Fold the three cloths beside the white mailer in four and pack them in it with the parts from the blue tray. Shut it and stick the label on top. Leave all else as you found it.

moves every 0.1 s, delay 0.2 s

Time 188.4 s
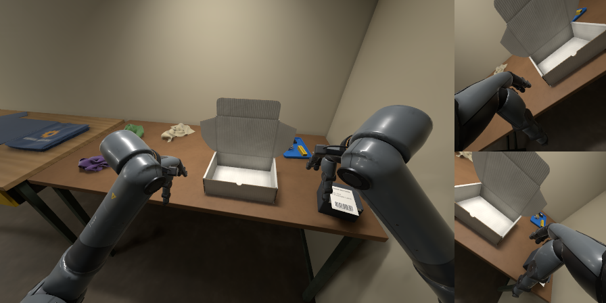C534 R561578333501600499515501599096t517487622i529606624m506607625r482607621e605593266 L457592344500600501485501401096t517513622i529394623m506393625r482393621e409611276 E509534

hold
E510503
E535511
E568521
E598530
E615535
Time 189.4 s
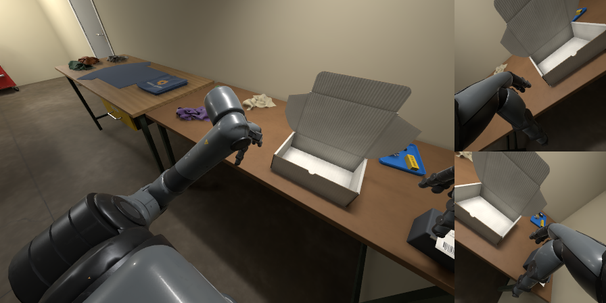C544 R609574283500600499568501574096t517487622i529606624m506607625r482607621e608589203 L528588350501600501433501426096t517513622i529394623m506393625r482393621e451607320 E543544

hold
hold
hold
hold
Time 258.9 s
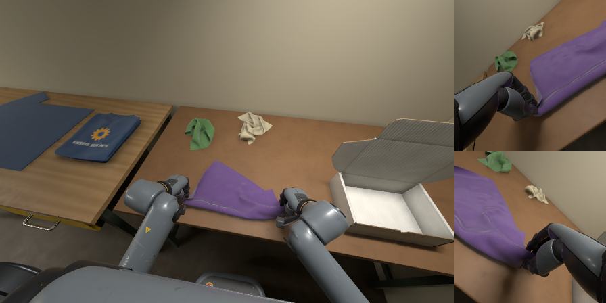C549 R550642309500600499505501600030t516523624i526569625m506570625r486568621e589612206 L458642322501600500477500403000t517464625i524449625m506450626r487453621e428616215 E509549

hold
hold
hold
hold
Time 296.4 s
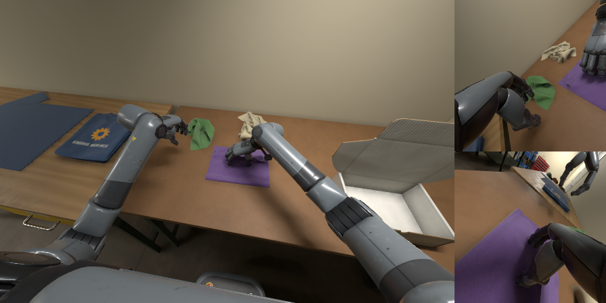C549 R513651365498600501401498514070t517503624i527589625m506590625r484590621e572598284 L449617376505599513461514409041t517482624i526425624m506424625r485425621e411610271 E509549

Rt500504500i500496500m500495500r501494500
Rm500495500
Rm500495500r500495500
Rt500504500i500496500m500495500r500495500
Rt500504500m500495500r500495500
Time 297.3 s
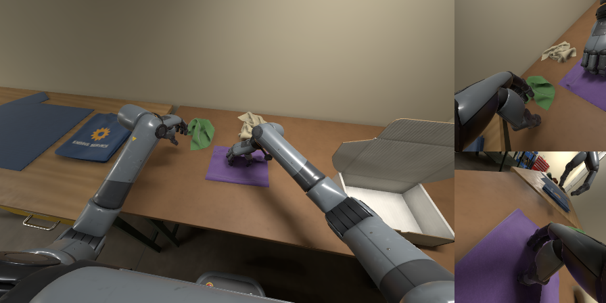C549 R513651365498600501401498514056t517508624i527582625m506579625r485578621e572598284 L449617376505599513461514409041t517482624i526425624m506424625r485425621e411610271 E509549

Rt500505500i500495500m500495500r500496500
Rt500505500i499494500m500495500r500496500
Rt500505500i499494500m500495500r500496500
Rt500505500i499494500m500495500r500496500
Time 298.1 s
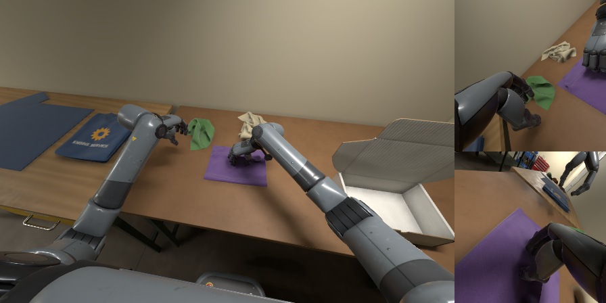C549 R513651365498600501401497514032t516518624i525567625m506565625r486567621e572598284 L449617376505599513461514409041t517482624i526425624m506424625r485425621e411610271 E509549

Rt501507500i499493500m500495500r500496500
R499504500t501508500i499493500m500495500r500496500
Rt501508500i499493500m500495500r500496500
Rt500509499i499492499m500495500r500496500
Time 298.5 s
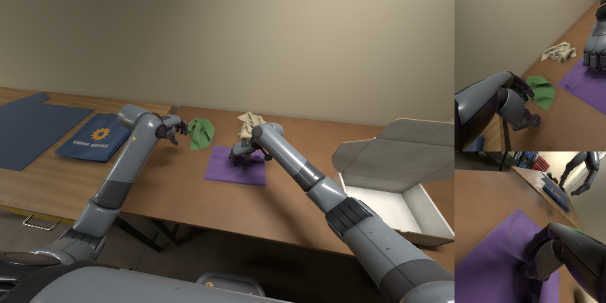C549 R513651366498600501401498514020t516522624i525559625m506559625r486562621e572598284 L449617376505599513461514409041t517482624i526425624m506424625r485425621e411610271 E509549

Rt500509500i499492499m500495500r500496500
Rt500508499i499493498m500494499r500496500
R500504500t501503500m500494500r500496500
Rm500494500r500496500
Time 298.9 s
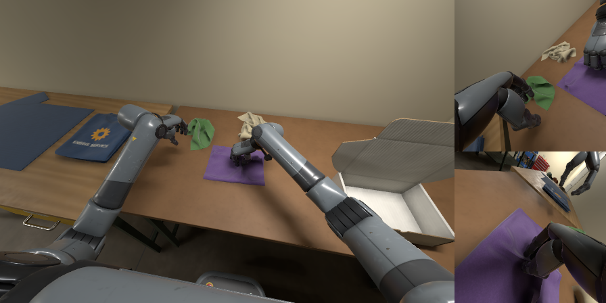C549 R512651366498600501401498514008t516528624i524551625m506554625r486557621e572598284 L449617376505599513461514409041t517482624i526425624m506424625r485425621e411610271 E509549

Rt502511497i500497499m500499499r501492500
Rt503523493i499491497m500497497
Rt504531488i499485494m500495496
Rt504530488i499484493
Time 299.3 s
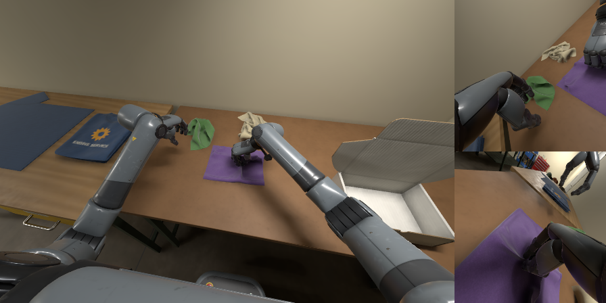C549 R513651366498600501401498514000t516532624i524548624m506549624r487551621e572598284 L449617376505599513461514409041t517482624i526425624m506424625r485425621e411610271 E509549

R500504500i499483492m500493497
Rt504530487
Rt504531487
Rm500492496
hold
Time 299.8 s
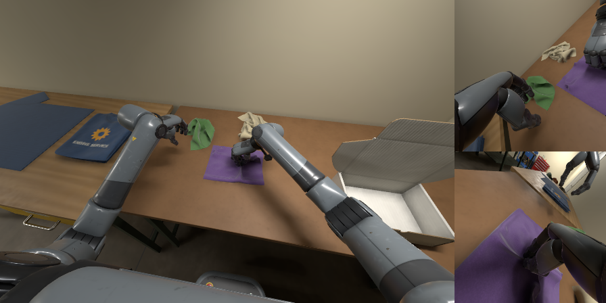C549 R512651366498600501401498514000t516534623i524549624m506549624r487548621e572598284 L449617376505599513461514409041t517482624i526425624m506424625r485425621e411610271 E509549

R500505500
hold
R500504500
hold
hold
hold
hold
hold
hold
R500505500
hold
R500504500
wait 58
Rt504524491i499489495m500497498r500505501
Rt502500499i501511502m500511501r498518503
Rt501475501i503535502m500530502r497535502
Rt501467501i504537500m500539501r497535499
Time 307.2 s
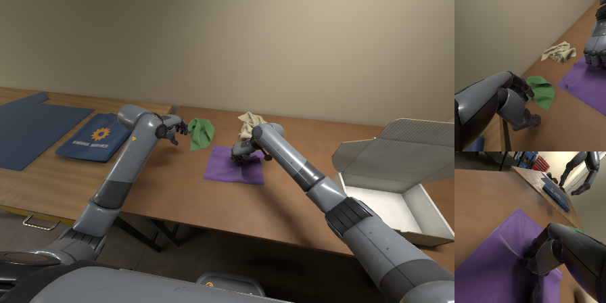C549 R513651366498600501401498514000t516535623i524550625m506550624r487551621e572598284 L449617376505599513461514409041t517482624i526425624m506424625r485425621e411610271 E509549

R500505499t500466499i503535498m500533498r498524497
Rt500472497i503525495m500523496r499512497
Rt501479496i501507499m500508498r499507499
Rt501487497i500499501m500499501r500502500
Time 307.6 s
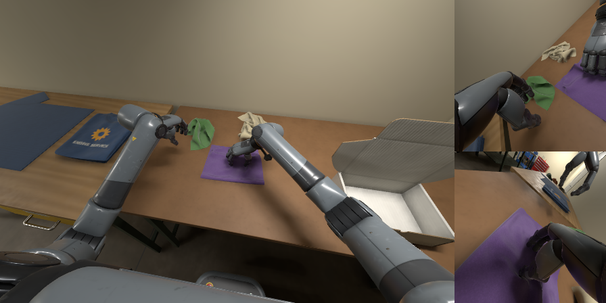C549 R512651366498600501401498514073t516503623i528592624m506593624r484589621e573598284 L449617376505599513461514409041t517482624i526425624m506424625r485425621e411610271 E509549

Rt501495499m500495502r500499500
Rt500503502i500495501m500498501r500496500
Rt500516504i499492501m500497501r501494500
Rt500525503i499489500m500495500
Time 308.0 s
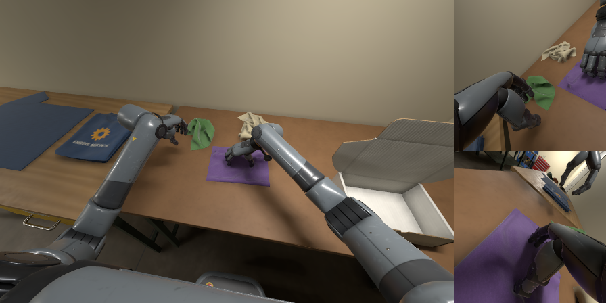C549 R512652365497600501401497514084t517492621i528591625m506593624r483591621e572598284 L449617376505599513461514409041t517482624i526425624m506424625r485425621e411610271 E509549

Rt501527502i499489500m500494500
Rt501522500m500495500r500498500
R499505500t501513499i500496500m500495500r500495500
Rt501507499i500496500m500495500r501492500
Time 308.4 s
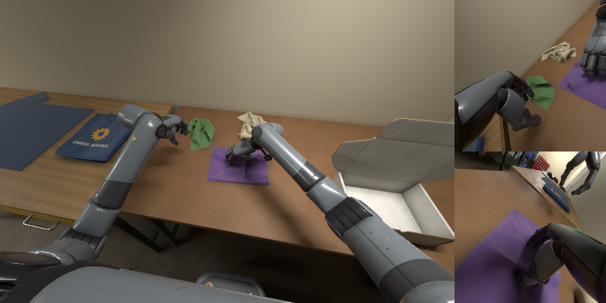C549 R513651366498600501401498514054t516512624i526578625m506587625r484585621e572598284 L449617376505599513461514409041t517482624i526425624m506424625r485425621e411610271 E509549

R499504499i500496499m500494499r501490500
R500503499m500495500r501492500
Rt501502500i500498500m500496500r501494500
Rt501501500
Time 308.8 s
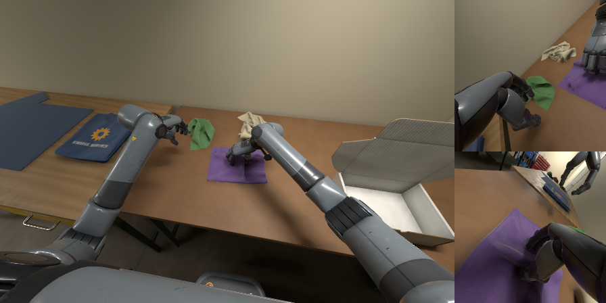C549 R513651365498600501401498514045t516517624i526574624m506581624r485576621e572598284 L449617376505599513461514409041t517482624i526425624m506424625r485425621e411610271 E509549

Rm500498500r500497500
Ri500499500m500498500
Rr500498500
Ri500499500
Rr500499500
Rr500499500
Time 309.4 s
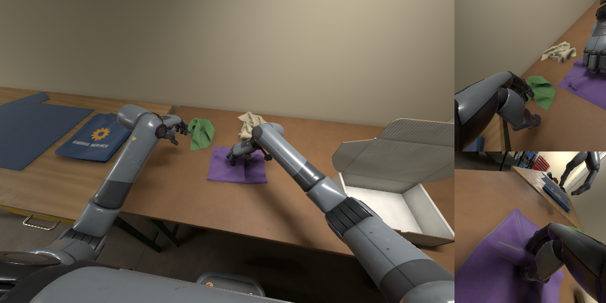C549 R513651365498600501401498514042t516516623i526573625m506576624r485569621e572598284 L449617376505599513461514409041t517482624i526425624m506424625r485425621e411610271 E509549

hold
Rm500499500
hold
hold
Ri500499500
hold
Rr500499500
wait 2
Rr500501500
R499504500499500500500i500501500r500504500
R499504500499500499500i500503500r499506500
R499503500499500498500t500502500r499506500
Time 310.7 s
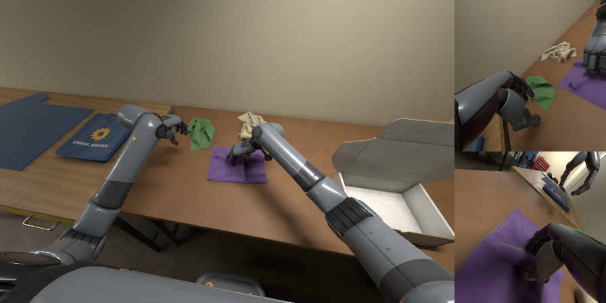C549 R513651366498600501401498514041t516516623i526572625m506576624r485569621e572598284 L449617376505599513461514409041t517482624i526425624m506424625r485425621e411610271 E509549

hold
R500504499500500499500t501503500i500502500
R500504499500500498500
Rt501503500
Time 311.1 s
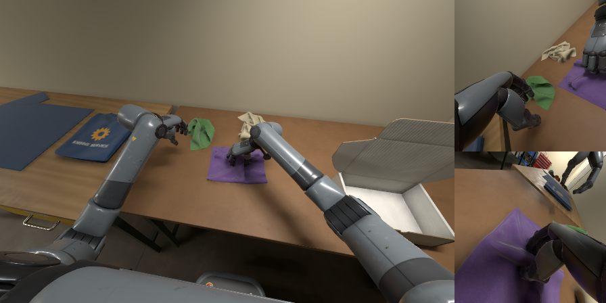C549 R513652365501600500401501514041t516517623i526573624m506576624r485575621e572598285 L449617376505599513461514409041t517482624i526425624m506424625r485425621e411610271 E509549

R499504500499500499500i500502500
Ri500503501m500499501
hold
Ri500504501
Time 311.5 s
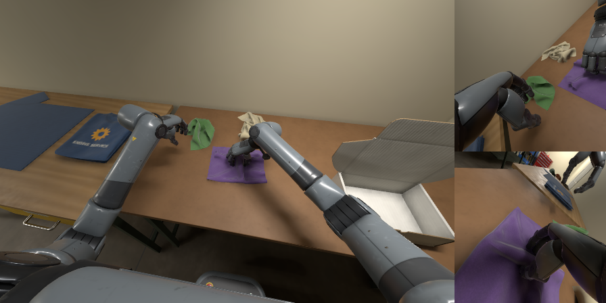C549 R512651366502600500401502514038t517520624i526574625m506575625r485575621e571597285 L449617376505599513461514409041t517482624i526425624m506424625r485425621e411610271 E509549

Rt500501500i500502500m500499500
Rt500505500i500496500m500495500r500495500
R501504499i500495500
Rm500495500
Rt500504500i500495500m500495500r500496500
Rt500504500i500495500m500495500r500496500
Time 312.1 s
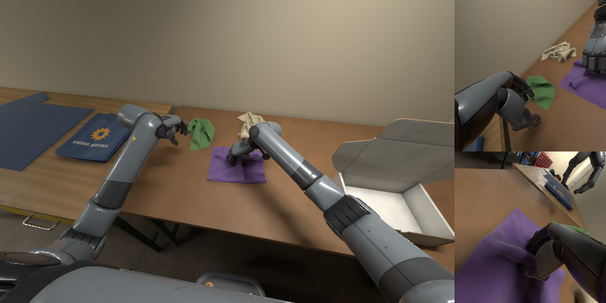C549 R512651365502600500401502514030t517524624i526570625m506570625r485571621e572597285 L449617376505599513461514409041t517482624i526425624m506424625r485425621e411610271 E509549

Rt500504500i500495500m500495500r500496500
Rt500504500i500495500m500495500r500496500
Rt500504500i500495500m500495500r500496500
Rt500505500i500495500m500495500r500496500
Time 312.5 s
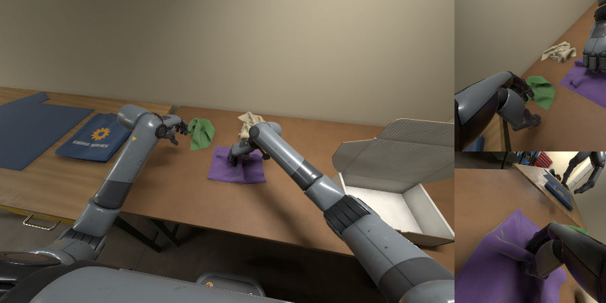C549 R512651365502600500401502514021t517527624i525564625m506565625r486566621e572597285 L449617376505599513461514409041t517482624i526425624m506424625r485425621e411610271 E509549

Rt500505500i500495500m500495500r500496500
Rt500505500i500495500m500495500r500496500
Rt500506500i500495500m500495500r500496500
Rt500506500i500495500m500495500r500496500
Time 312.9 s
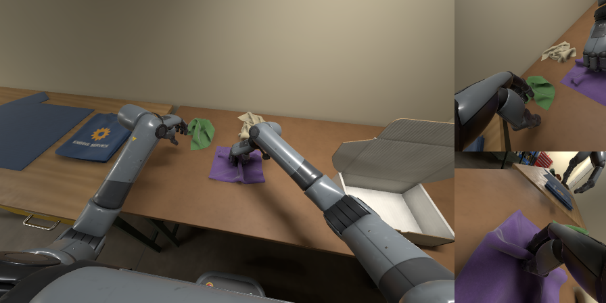C549 R512651365502600500401502514009t517532624i524558625m506558625r486560621e572597285 L449617376505599513461514409041t517482624i526425624m506424625r485425621e411610271 E509549

Rt500507500i499495500m500495500r500495500
Rt500508500i499494500m500494500r500495500
R501504501t500509499i499493499m500494500r500495500
Rt500506498m500496499r500495500
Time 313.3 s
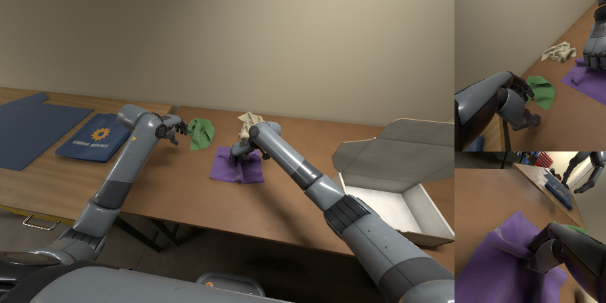C549 R512651365502600500401502514002t517536625i524554626m506553626r487554621e572597285 L449617376505599513461514409041t517482624i526425624m506424625r485425621e411610271 E509549

R501504500t502519494i499489496m500494497r501494500
Rt503530488i499483493m500491495
Rt505537484i498480491m500489494
hold
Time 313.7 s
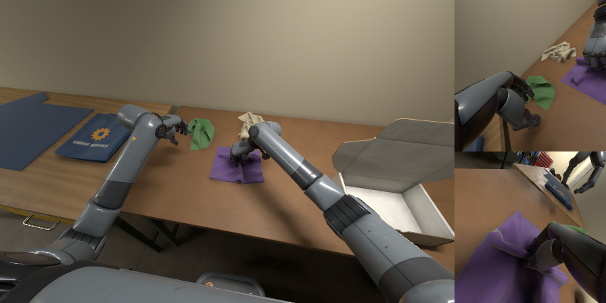C549 R512651365502600500401502514000t516536625i524553626m506552626r487549621e571597285 L449617376505599513461514409041t517482624i526425624m506424625r485425621e411610271 E509549

hold
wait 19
R501498500
R501492500
R500483501m500489494
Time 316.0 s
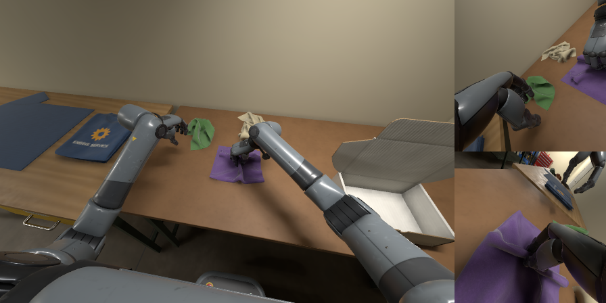C549 R512651365503600499401503514000t516537625i524553626m506553626r487548621e572597285 L449617376505599513461514409041t517482624i526425624m506424625r485425621e411610271 E509549

R500476500
R500474499
R500474499
R500474500500501501500
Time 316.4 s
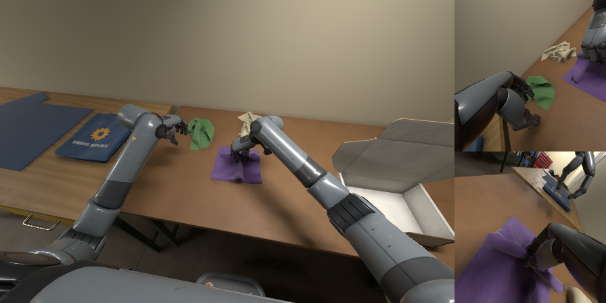C549 R513642365503600500401503514000t516537625i524553626m506553626r487548621e574596286 L449617376505599513461514409041t517482624i526425624m506424625r485425621e411610271 E509549

R501475500500502501500
R502475498500504501500
R503473497500505501500
R505473496500506501500
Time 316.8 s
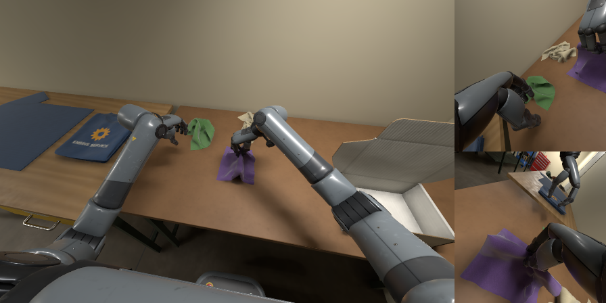C549 R513630364501600500402501518000t516537625i524553626m506553626r487548621e576594286 L449617376505599513461514409041t517482624i526425624m506424625r485425621e411610271 E509549

R507474495500506500500
R508476494500506500500
R508478494499506501500
R509481493499508501500
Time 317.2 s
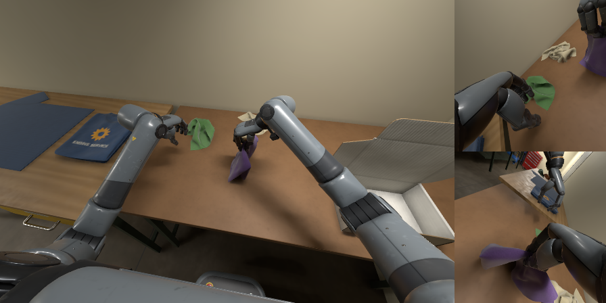C549 R516619362501600500404501527000t516537625i524553626m506553626r487548621e581594284 L449617376505599513461514409041t517482624i526425624m506424625r485425621e411610271 E509549

R510483492500510500500
R512485491500512500500
R513486489500514500500
R516487487500514500500t505535484
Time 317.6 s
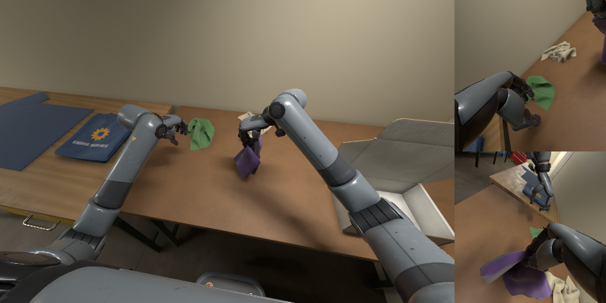C549 R520612359500600500408500540000t516537625i524553626m506553626r487548621e585595281 L449617376505599513461514409041t517482624i526425624m506424625r485425621e411610271 E509549

R518488486500514500500
R520490485499514500500
R521492484499513500500
R518494486500511500500
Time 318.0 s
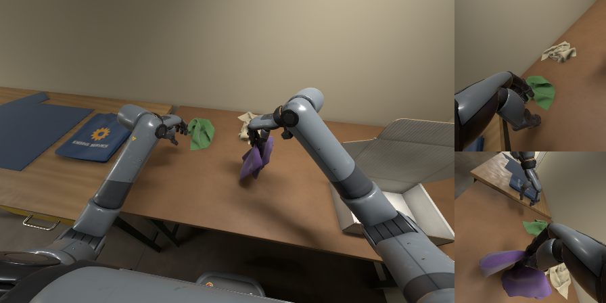C549 R528607353500600500421500561000t516537625i524553626m506553626r487548621e591598274 L449617376505599513461514409041t517482624i526425624m506424625r485425621e411610271 E509549

R513496489500508500500
R507498494
hold
hold
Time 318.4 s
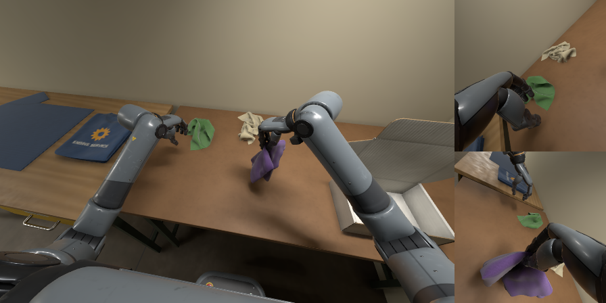C549 R533605349500600500427500568000t516537625i524553626m506553626r487548621e595599268 L449617376505599513461514409041t517482624i526425624m506424625r485425621e411610271 E509549

hold
hold
hold
hold
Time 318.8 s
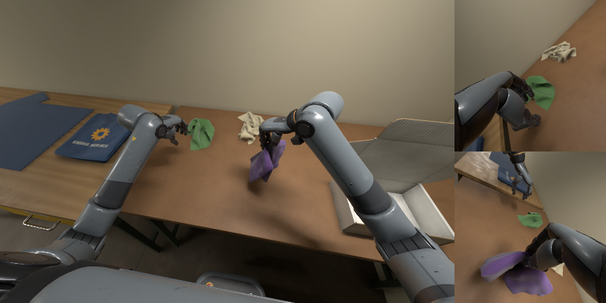C549 R533605349500600500427500568000t516537625i524553626m506553626r487548621e595599268 L449617376505599513461514409041t517482624i526425624m506424625r485425621e411610271 E509549

hold
hold
hold
hold
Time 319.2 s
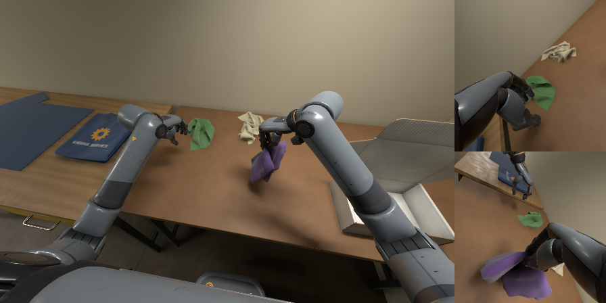C549 R533605349500600500427500568000t516537625i524553626m506553626r487548621e595599268 L449617376505599513461514409041t517482624i526425624m506424625r485425621e411610271 E509549

hold
hold
hold
hold
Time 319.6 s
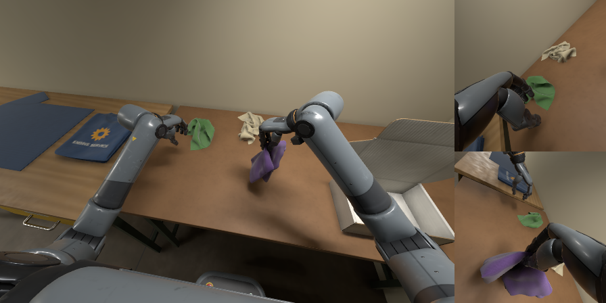C549 R533605349500600500427500568000t516537625i524553626m506553626r487548621e595599268 L449617376505599513461514409041t517482624i526425624m506424625r485425621e411610271 E509549

hold
hold
hold
hold
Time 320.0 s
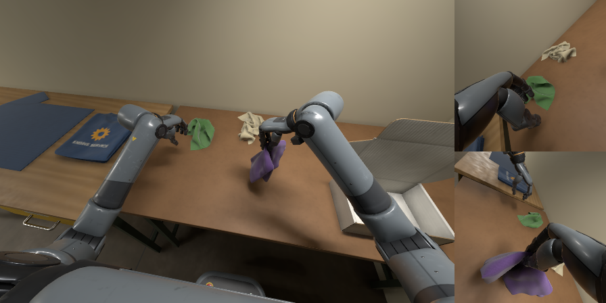C549 R533605349500600500427500568000t516537625i524553626m506553626r487548621e595599268 L449617376505599513461514409041t517482624i526425624m506424625r485425621e411610271 E509549

hold
hold
hold
hold
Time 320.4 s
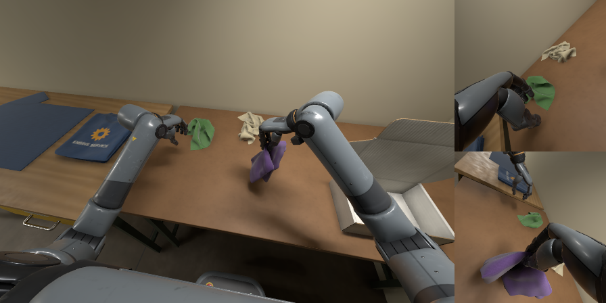C549 R533605349500600500427500568000t516537625i524553626m506553626r487548621e595599268 L449617376505599513461514409041t517482624i526425624m506424625r485425621e411610271 E509549

hold
hold
hold
hold
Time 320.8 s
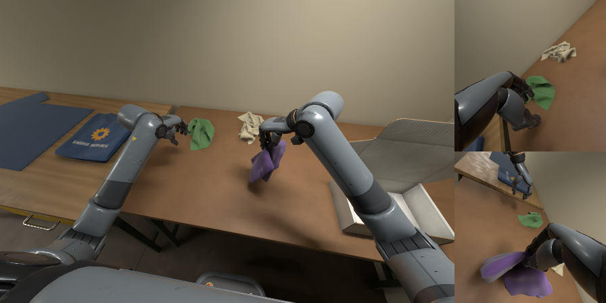C549 R533605349500600500427500568000t516537625i524553626m506553626r487548621e595599268 L449617376505599513461514409041t517482624i526425624m506424625r485425621e411610271 E509549

hold
hold
hold
hold
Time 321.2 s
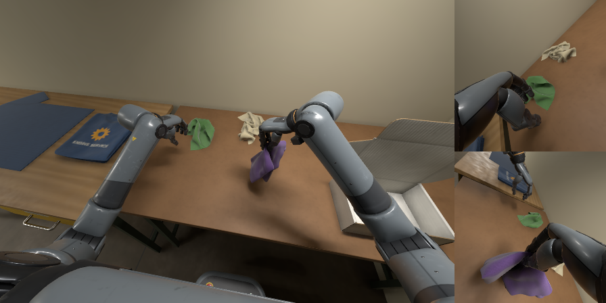C549 R533605349500600500427500568000t516537625i524553626m506553626r487548621e595599268 L449617376505599513461514409041t517482624i526425624m506424625r485425621e411610271 E509549

hold
hold
hold
hold
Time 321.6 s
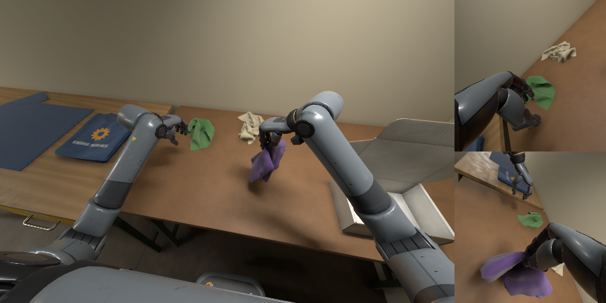C549 R533605349500600500427500568000t516537625i524553626m506553626r487548621e595599268 L449617376505599513461514409041t517482624i526425624m506424625r485425621e411610271 E509549

R501500504500504500500
R503500508500508500500
R505500511500512500500
R506501514500515500500
R506502516500516500500
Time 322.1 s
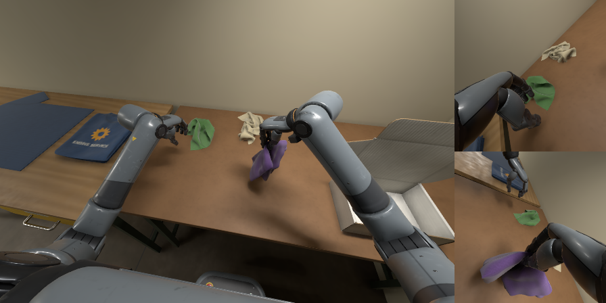C549 R534605352500600500434500575000t516537625i524553626m506553626r487548621e594599269 L449617376505599513461514409041t517482624i526425624m506424625r485425621e411610271 E509549

R505502516500517500500
R504503516500517500500
R503504516500516500500
R503504516501517499500
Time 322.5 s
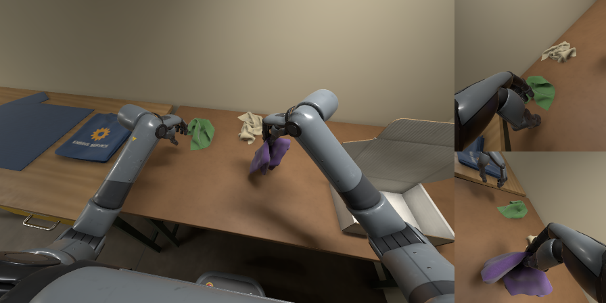C549 R537606359499600499455501589000t516537625i524553626m506553626r487548621e591599271 L449617376505599513461514409041t517482624i526425624m506424625r485425621e411610271 E509549

R502504515501517499500
R502505515500516500500
R502506515500516500500
R501509515501516500500
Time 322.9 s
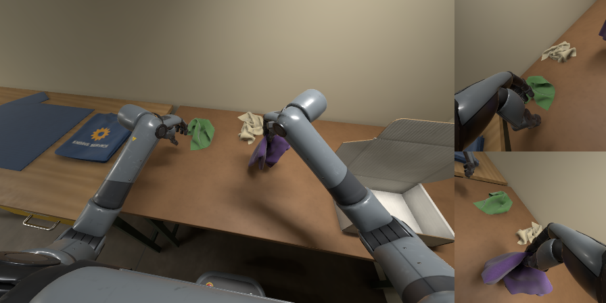C549 R538608366500600499478501598000t516537625i524553626m506553626r487548621e587600275 L449617376505599513461514409041t517482624i526425624m506424625r485425621e411610271 E509549

R500513516503515500500
R498518517503514499500
R496520515503514500500
R496520509504511500500
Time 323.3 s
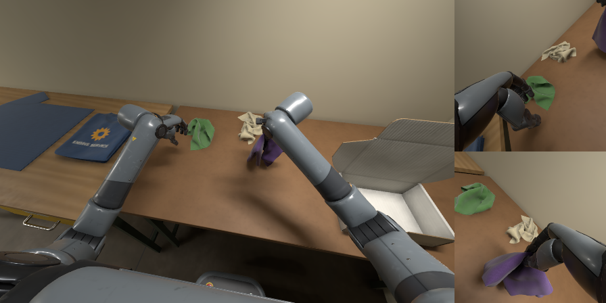C549 R537615374500600502504498600000t516537625i524553626m506553626r487548621e582601277 L449617376505599513461514409041t517482624i526425624m506424625r485425621e411610271 E509549

R498520502504508499500
R499519494505504499500
R498517487505501500500
R498517482505500499500
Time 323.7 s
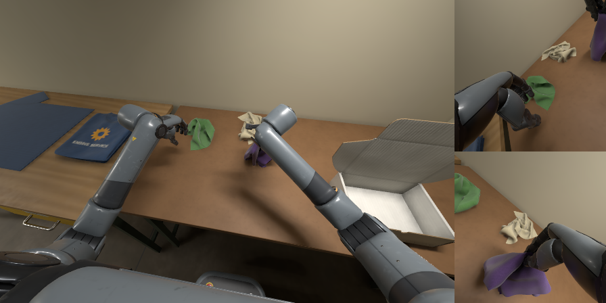C549 R537622375501600508514492599000t516537625i524553626m506553626r487548621e579604274 L449617376505599513461514409041t517482624i526425624m506424625r485425621e411610271 E509549

R497517479505500499500
R497517476505500499500
R497515476505500499500
R496515476504500500500
